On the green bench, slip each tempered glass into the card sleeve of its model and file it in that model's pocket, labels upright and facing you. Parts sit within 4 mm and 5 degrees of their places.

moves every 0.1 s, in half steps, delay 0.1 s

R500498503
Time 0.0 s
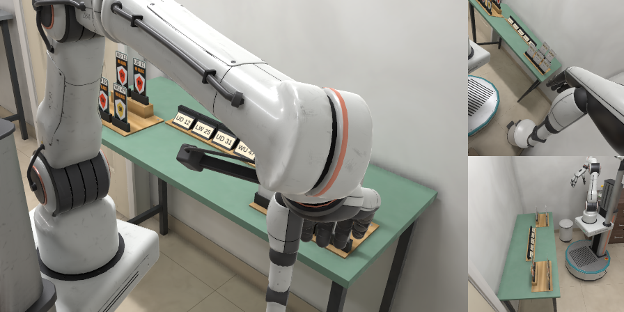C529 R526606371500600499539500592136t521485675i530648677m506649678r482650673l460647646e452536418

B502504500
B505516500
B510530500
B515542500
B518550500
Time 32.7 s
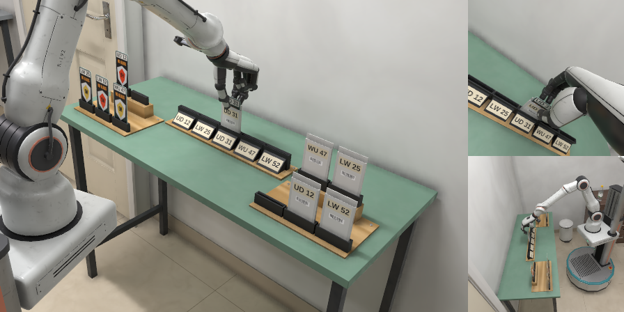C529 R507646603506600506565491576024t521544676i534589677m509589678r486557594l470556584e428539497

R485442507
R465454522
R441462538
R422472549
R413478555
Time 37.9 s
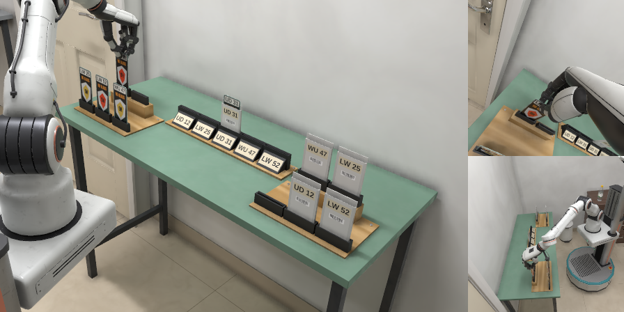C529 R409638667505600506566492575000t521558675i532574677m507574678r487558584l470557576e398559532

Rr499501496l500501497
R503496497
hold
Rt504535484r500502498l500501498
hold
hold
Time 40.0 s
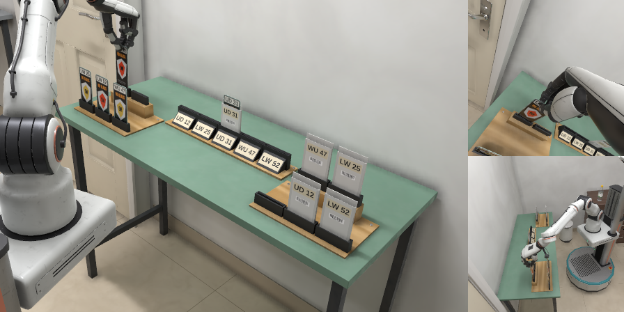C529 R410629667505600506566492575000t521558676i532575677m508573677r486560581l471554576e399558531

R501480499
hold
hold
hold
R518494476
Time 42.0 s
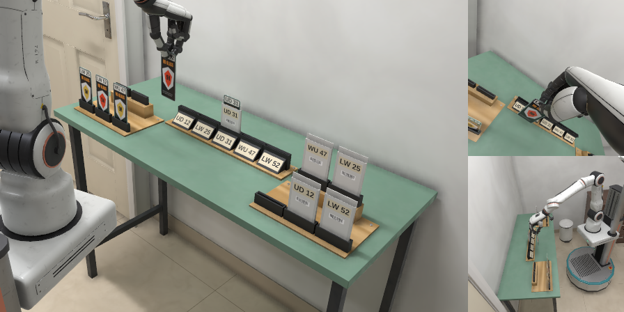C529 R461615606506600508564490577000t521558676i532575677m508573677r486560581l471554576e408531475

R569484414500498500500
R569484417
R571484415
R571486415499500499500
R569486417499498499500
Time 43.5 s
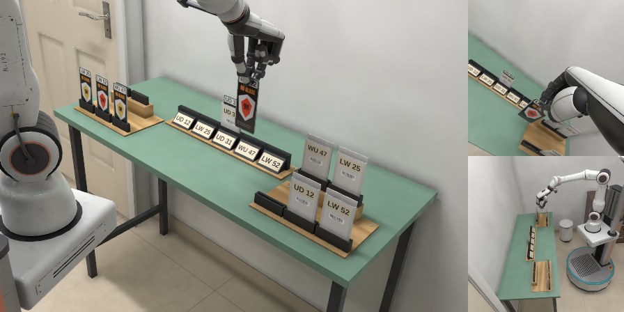C529 R519606537506599509561489579000t521558676i532575677m508573677r486560581l471554576e405530467

R569500417
R568500415499500499500
R568502415
R567504420
R561502428
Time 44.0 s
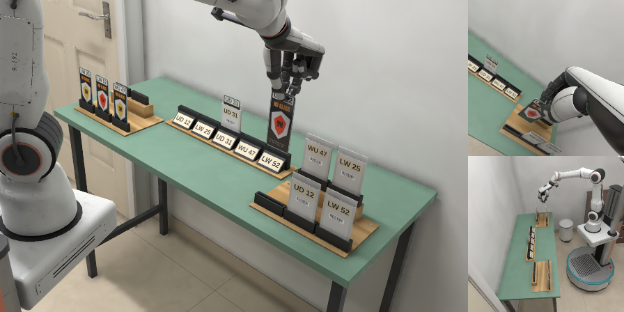C529 R539607514507599509560489579000t521558676i532575677m508573677r486560581l471554576e419531468

R551500438
R539500451
R528500466
R518500476
R511500486
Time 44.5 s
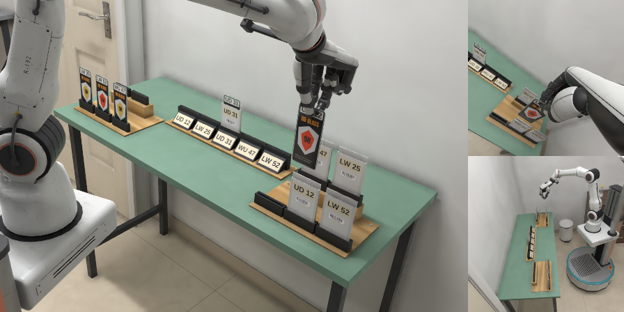C529 R551607500506599509560489579000t521558676i532575677m508573677r486560581l471554576e429534466

R504500493
R500502497
R499502499
R499502501
hold
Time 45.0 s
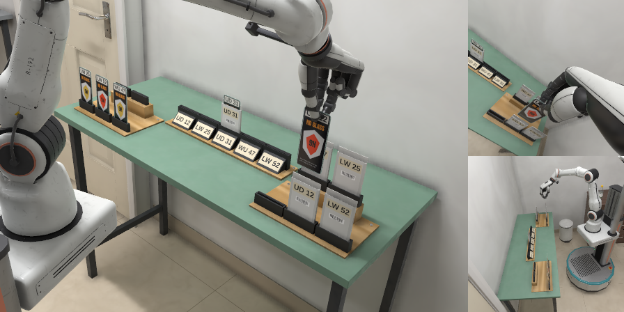C529 R552608498507599509561489579000t521558676i532575677m508573677r486560581l471554576e429534466

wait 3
R497498500
R496500501
R494500503
hold
hold
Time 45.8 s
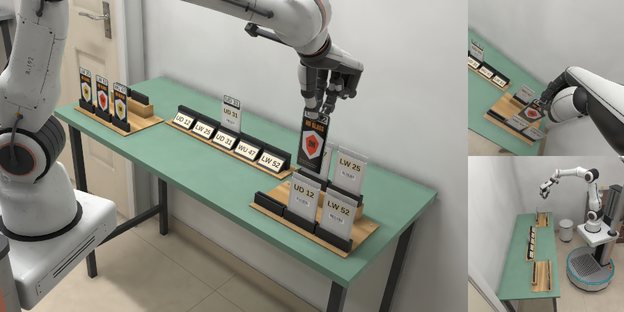C529 R552608498507599509561489579000t521558676i532575677m508573677r486560581l471554576e429534466

R494510500
R492524500
R493530499
R497530500
R501524504499500499500
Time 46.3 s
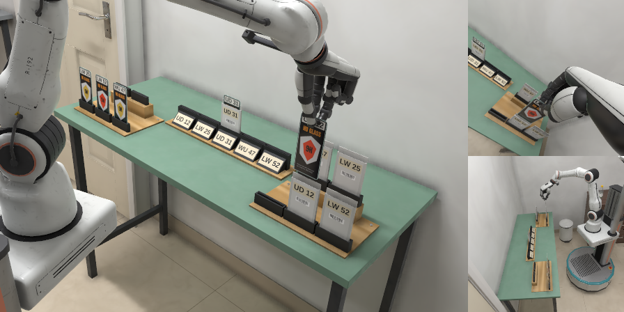C529 R551613498507599508561489579000t521558676i532575677m508573677r486560581l471554576e429534466

R504514510
R504510507
R500514503
R496520499501500499500
R496528499
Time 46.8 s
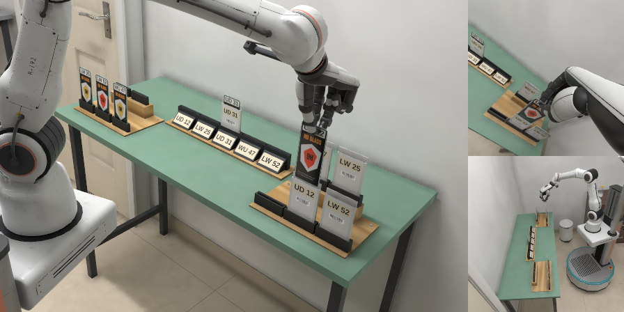C529 R552618500507599508560489579000t521558676i532575677m508573677r486560581l471554576e431534466

R497542497
R497556497
R497570497
R496576499
R497570500
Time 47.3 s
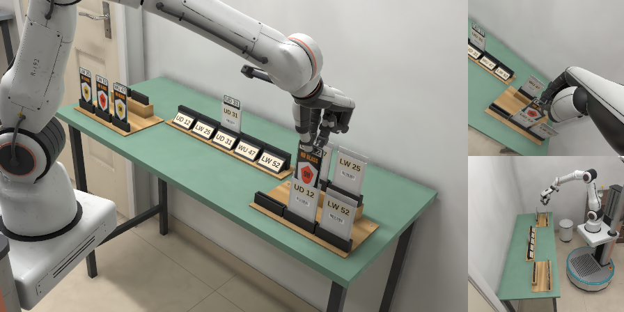C529 R552633499507599508560489579000t521558676i532575677m508573677r486560581l471554576e435536466

R497558500
R497544500
R497534500
R497520500
R499510501
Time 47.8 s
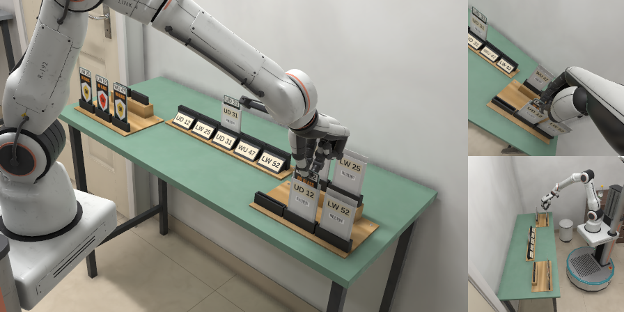C529 R551647499507599508560489579000t521558676i532575677m508573677r486560581l471554576e440538466

hold
hold
hold
Rt503532486i497485493m500483490l500500501
R497498500t501515495i499493497m500492496
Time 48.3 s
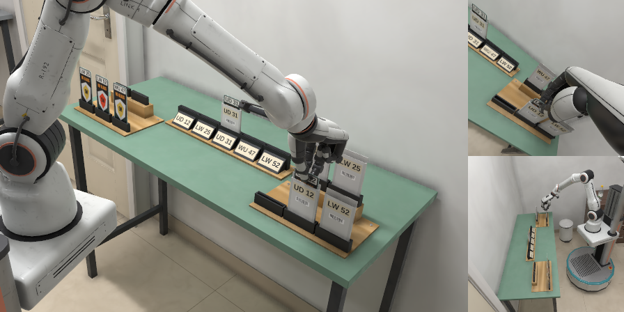C529 R552648499508599508560489579000t522558676i532575677m510573677r486560581l470554576e440538466

Rt499500500i501500500m498500500r500500499l501500500
Rt500499500i500502500m496501500r500499500l501500500
Ri500502500m499502500r500499500
Rt500499500i499502500m499502500r500501500
Rt500497499i500503500m499504500r500501500
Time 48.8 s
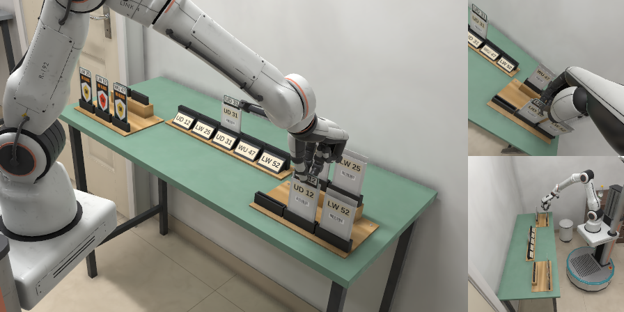C529 R551648499508599508560489579000t521556676i532578677m508576678r486560581l470554576e440538466

Rt500491500i501508501m500510500r500498504l501501504
Rt500493500r500495505
Rt500495501m501506500r500498508l501500503
Ri501501500r500500506l501500502
R499508499499502501500r500500504l501500502
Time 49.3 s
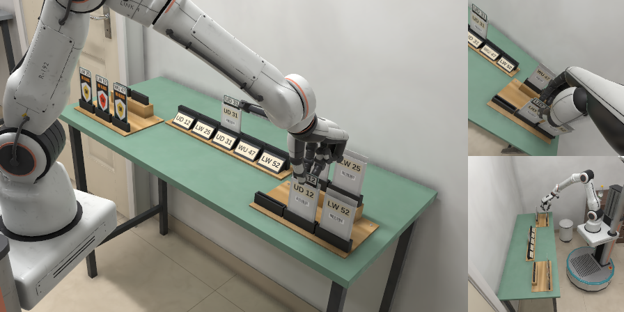C529 R551648499508599509560489579017t521547677i533586678m508586678r486557589l470554581e440538466

R499520499497506503500r500500503
R499528501497508503500r500500503l500501502
R499528501497508500500
R499522499497506500500r500500502
R497512500l500501501
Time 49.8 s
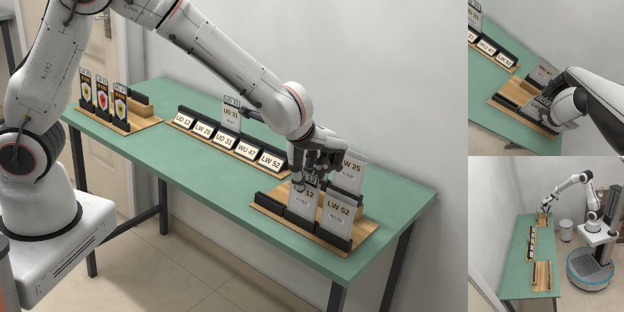C529 R552655499506600506565492575017t521547677i534585678m508586678r486557593l470555584e442539467

R499504501500502500500
hold
hold
R497498500t500502500i500499500m500499500
Rt500505500i500495500m500495500
Rt500505500
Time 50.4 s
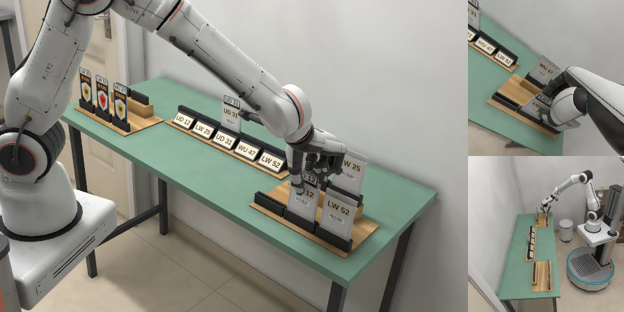C529 R551655499506600506566492575014t521549677i534584678m508584678r486557594l470556584e443539467

Rt500505500i500495500m500495500
Rt500505500i500495500m500495500
Rt500505500i500495500m500495500
Rt499500500m500495500
Rt501511496i499495498m500496498r500501499l501500499
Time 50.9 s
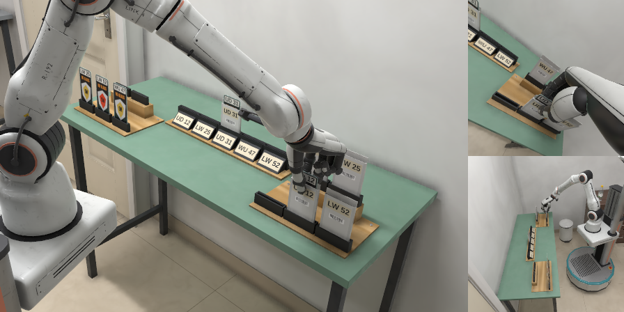C529 R551655499506600506566492575003t521553678i534577679m509577679r486557594l470556584e442539467

Rt503526490i497489495m500490494r500501496l501501497
Rt505540482i496483492m499484490r500500496l501501496
Rt505540481i495481491m498483490r500500496l501501496
Ri495481492m498482491r500500496l501501497
Rt505539482r500500496l500501497
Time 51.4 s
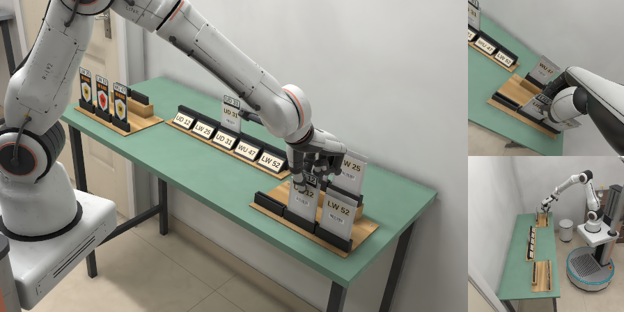C529 R551655499506600506566492575000t521556676i533577678m508577677r486557588l470557579e443539467

Rr499501496l500500497
Ri497480491m499482490r499501496l500500497
Rr500501496l502497500
hold
hold
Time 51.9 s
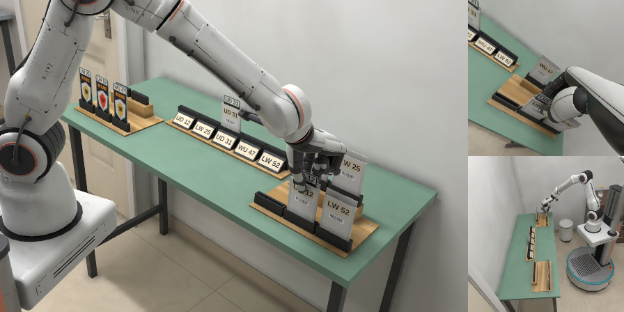C529 R552655499506600506566492575000t522556676i535576678m511577678r486558583l471555577e443539467

hold
hold
hold
hold
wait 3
R497488500
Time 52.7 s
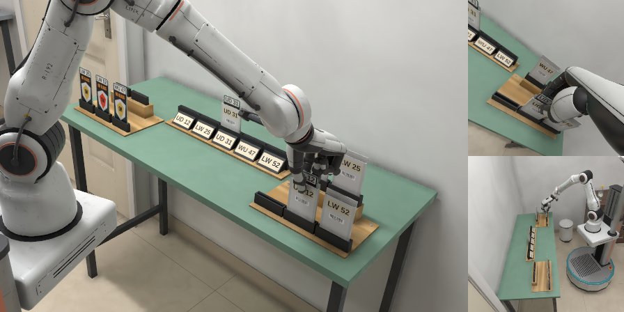C529 R552655499506600506566492575000t522556676i535576678m511577677r487558583l471555577e442539467

R497476500
R499458499
R500448500
R499448501
R497460500
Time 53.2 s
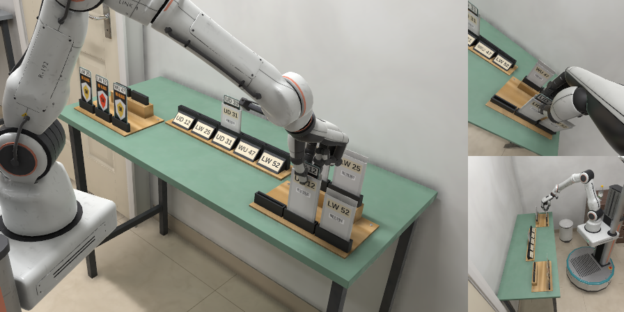C529 R552646499506600506566492575000t522556676i535576678m511577678r487558583l471555577e438537467

R497478500
hold
R499500501
hold
R496498501
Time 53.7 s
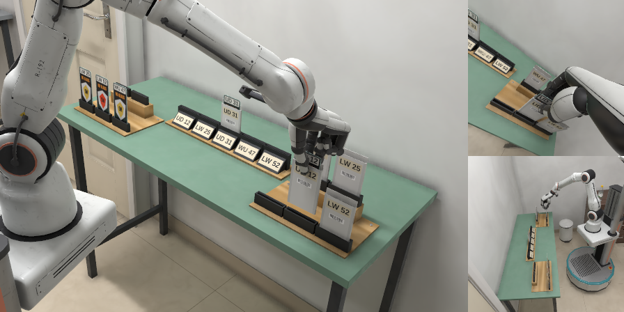C529 R552642499506600506566492575000t522556676i535576678m511577678r487558583l471555577e437536467

R482496516
R464492532
R444486552
R429486565
R422484572
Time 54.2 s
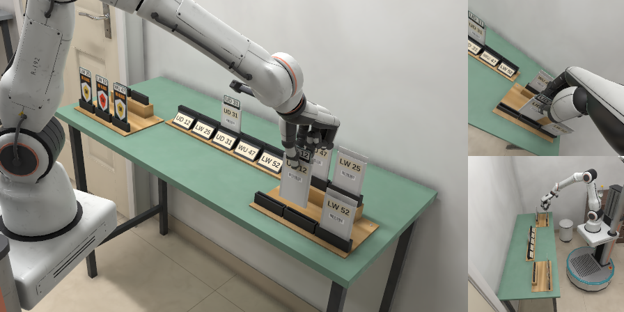C529 R543641507506600506566492575000t522556676i535576678m511577678r487558583l471555577e426533469

R419484575
R418484576
R419486578
R421486582
R426488585500500503500
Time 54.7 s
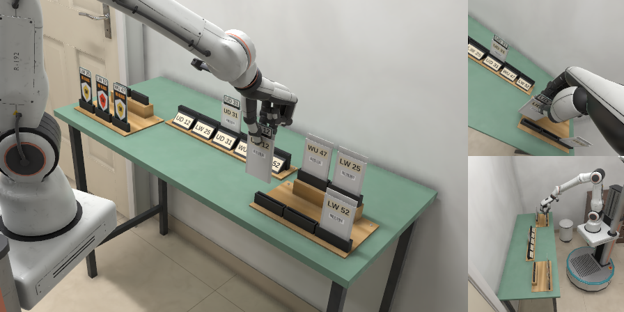C529 R521637528507600505566492574000t522556676i535576678m511577678r487558583l471555577e409530468

R432492590
R441496593
R445496597501500501500
R448496597
R446496598
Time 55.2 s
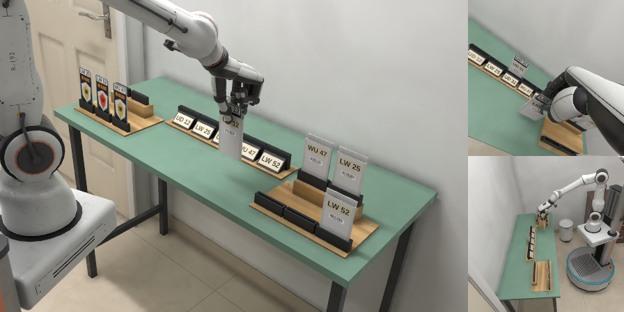C529 R504636553506600504567493574000t522556676i535576678m511577678r487558583l471555577e406530468

R445498600501502501500
R448496600
R448498600
R448498597
R446498598
